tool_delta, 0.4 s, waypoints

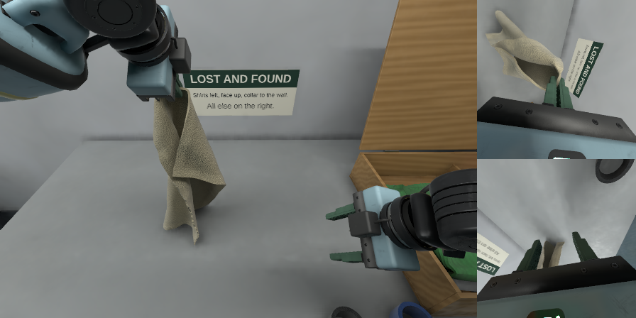R 181 371 220, -34 86 38, -8 37 -92, 61. L -113 155 380, 0 74 67, 1 -67 74, 3. Base. Head 0 40. Camera 604, 0 64 77, 100 0 0

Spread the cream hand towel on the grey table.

R499500500500500500500 L502500500500500500502 B498486499 E500501
